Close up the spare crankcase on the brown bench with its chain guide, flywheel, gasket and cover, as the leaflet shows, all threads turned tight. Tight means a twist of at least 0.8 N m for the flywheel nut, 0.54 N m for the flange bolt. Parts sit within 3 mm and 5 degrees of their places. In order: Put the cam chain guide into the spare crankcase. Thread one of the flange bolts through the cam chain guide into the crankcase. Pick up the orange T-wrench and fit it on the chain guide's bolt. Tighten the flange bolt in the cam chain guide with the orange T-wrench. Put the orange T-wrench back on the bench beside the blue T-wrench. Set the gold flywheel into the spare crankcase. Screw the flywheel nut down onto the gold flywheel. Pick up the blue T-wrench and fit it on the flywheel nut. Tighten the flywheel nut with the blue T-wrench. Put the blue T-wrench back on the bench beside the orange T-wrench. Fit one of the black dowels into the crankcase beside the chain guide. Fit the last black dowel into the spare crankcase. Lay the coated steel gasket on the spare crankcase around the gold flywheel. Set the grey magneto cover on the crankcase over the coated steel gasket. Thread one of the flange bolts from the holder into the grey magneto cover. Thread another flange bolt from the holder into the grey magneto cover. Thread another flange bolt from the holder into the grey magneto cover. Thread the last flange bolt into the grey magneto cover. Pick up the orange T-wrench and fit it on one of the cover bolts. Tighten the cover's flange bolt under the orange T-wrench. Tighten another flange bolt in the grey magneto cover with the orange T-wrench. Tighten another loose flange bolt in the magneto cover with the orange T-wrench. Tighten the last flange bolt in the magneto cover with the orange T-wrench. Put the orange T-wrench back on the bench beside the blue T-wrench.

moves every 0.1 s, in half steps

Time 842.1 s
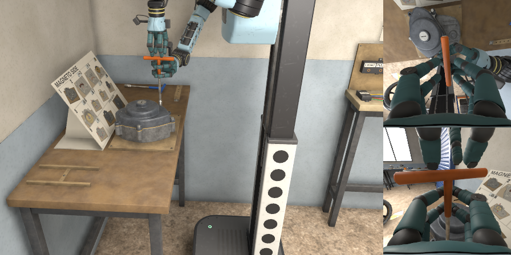C528 R467605565462498408408499538000t519498630i519508630m481505630r481495629e521551658 L468586569500600501514499599023t519520631i519480631m481480631r481520631e471507496

L503490497500384500500
L503496497500372500500
L502500498500368500500
L502498498500366500500
L502498498500366500500e514472517
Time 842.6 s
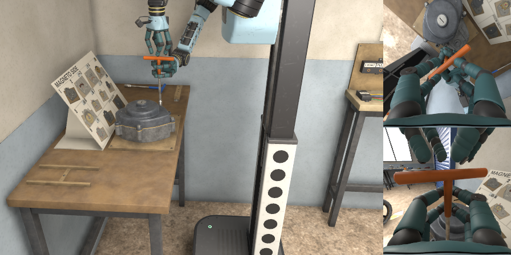C528 R467605565462498408408499538000t519498630i519508630m481505630r481495629e521551658 L468586569500600500436500576023t519520631i519480631m481480631r481520631e473503497

L502498498500366500500
L502498498500366500500
L503500497500366500500
L502500498500366500500
L502498498500366500500
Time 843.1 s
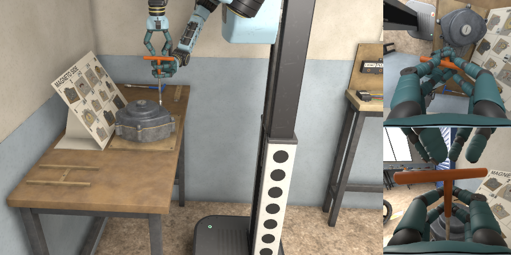C528 R467605565462498408408499538000t519498630i519508630m481505630r481495629e520551658 L468586569500600500401500488023t519520631i519480631m481480631r481520631e476497500

L502498498500366500500
L503498497500368500500
L503498497500368500500
L502498498500374500500
L502500498500410500500
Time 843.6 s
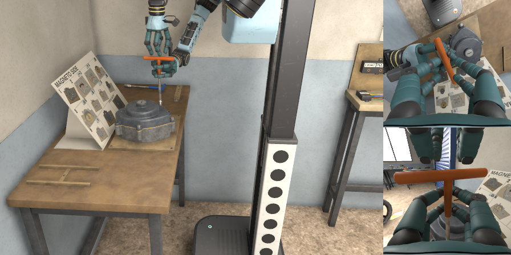C528 R467605565462498408408499538000t519498630i519508630m481505630r481495629e520551658 L468586569500600499461499408023t519520631i519480631m481480631r481520631e481491505

L502500498500452500500
hold
hold
hold
L505508495500480500500
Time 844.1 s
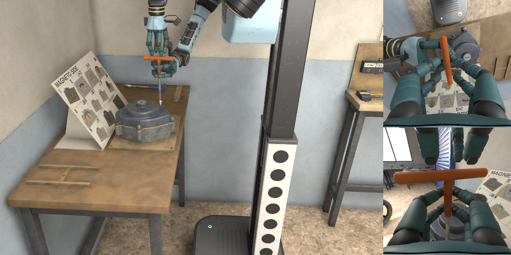C528 R467605565462499408408499538000t519498630i519508630m481505630r481495629e520551658 L468586569500600499474499404023t519520631i519480631m481480631r481520631e482490506

L507518494500464500500
L507526496500464500500
L505526497
L503524497
L503518497t500496501i500505500m500506500r500495500
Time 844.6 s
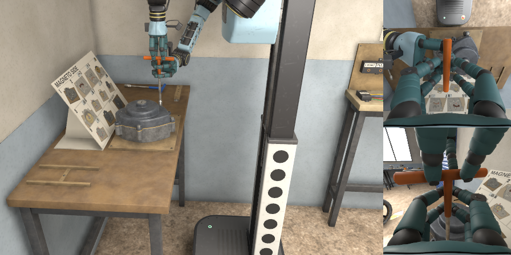C528 R467605565462499408408499538000t519498630i519508630m481505630r481495629e520551658 L469591569500600499491499400023t519520631i519481631m481480631r481520631e483491508

hold
Lt500496500i500505500r500495500
L502500498t500494500i500505500m500506500r500495500
Lt500494500i500505500m500506500r500495500
Lt500497500i500502500m500501500r500495500
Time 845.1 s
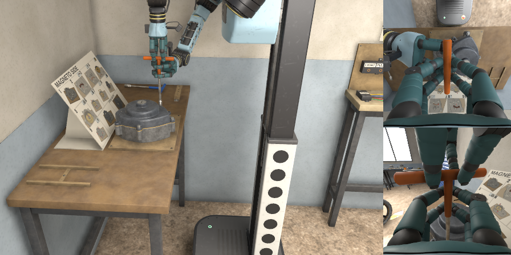C528 R467605565462499408408499538000t519498630i519508630m481505630r481495629e520551658 L469592569500600499491499400011t519513632i519486632m481486632r481514632e483491509

Lt500492496i500514494m500514493r500487494
Lt500483491i500527485m500528484r500474486
L502500498500502500500t500476486i500536476m500537475r500465477
L502498498500510500500t500477487r500466477
L502498498500520500500
L502498498502526500500t500479488m500535477r500467478
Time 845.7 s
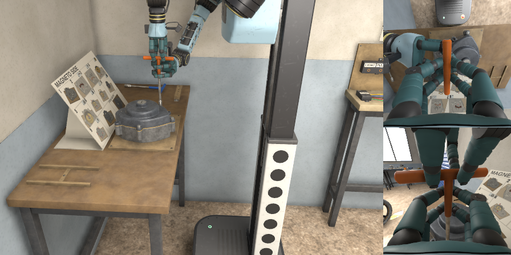C528 R467605565462499408408499538000t519498630i519508630m481505630r481495629e520551658 L469592569500600499486499401007t519511630i519488631m481488631r481511630e482492509

L502498498502528500500
L502498498500520500500
hold
hold
hold
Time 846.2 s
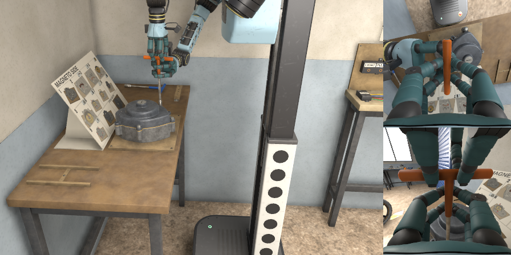C528 R467605565462499408408499538000t519498630i519508630m481505630r481495629e520551658 L469592569500600499473499404007t519511630i519488630m481488631r481511630e481493508

Ri500478488m500480488r500519489 L503496497500534500500
Rt500507496i500486493m500489494r500511494 L503496497500566500500
Rt500501499i500497498m500499498r500501499 L503498495502592500500e472530473
Rt500499500i500498499m500500499r500499500 L503498495500592500500
L503498495500566500500
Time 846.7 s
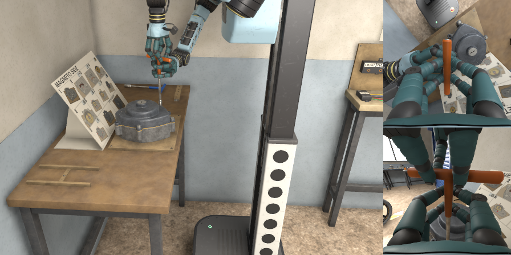C528 R467605565462499408408499538000t519496630i519509630m481507630r481494630e520551658 L469592569500600499435500424007t519511630i519488630m481488631r481512630e478496505

L503498497500536502500
Rt500501499r500501499
hold
Rr500502499
hold
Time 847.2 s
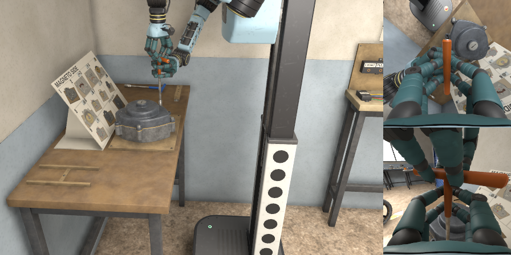C528 R467605565462499408408499538000t519495630i519509630m481507630r481493629e520551658 L469592569500600499424499435007t519511630i519488630m481488631r481512630e477497504

Rm500498500
hold
Rt500502500m500497500 L499496496
Rm500497499
Rr500503500
Rt500502499
Rr500503499
hold
Rm500497499
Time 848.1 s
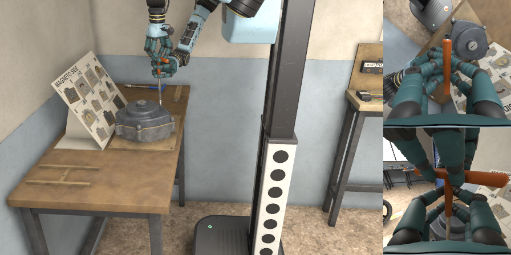C528 R467605565462499408408499538000t519496630i519509630m481507630r481493630e520551658 L468592568500600499424500435007t519511630i519488630m481488631r481512631e477497504

L503496497500518500500
Rr500503499 L503496497500550500500
L502496498500578500500
Ri500496499 L502496498502594500500
L502496498500582500500
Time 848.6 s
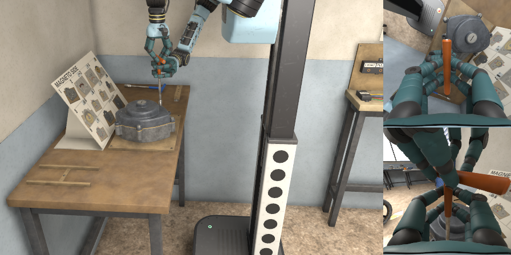C528 R467605565462499408408499538000t519496630i519509630m481507630r481493630e520551658 L468592568500600499406500467007t519511630i519488630m481488631r481512631e475499502

L502498498500552502500
Lt500480490r500466477
hold
hold
hold
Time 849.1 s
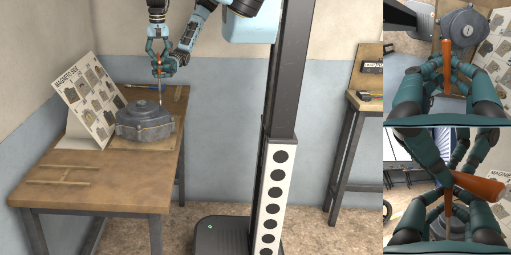C528 R467605565462499408408499538000t519496630i519509631m481507630r481493630e520551658 L468592568500600499401499488007t519511630i519488630m481489631r481512631e475501501

L502496498502534500500
L502496498502568500500
L502496498502592500500
L502496500500594500500
L504498499500568500500
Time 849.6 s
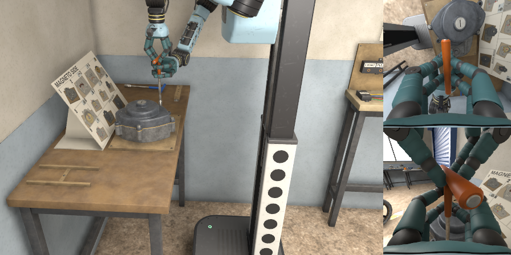C528 R467605565462499408408499538000t519496630i519509631m481507630r481493630e520551658 L468592568500600500405500531007t519511630i519488630m481490631r481513631e473503500

L504498499500538502500
hold
hold
hold
L502496500502532500500m500532478r500464476
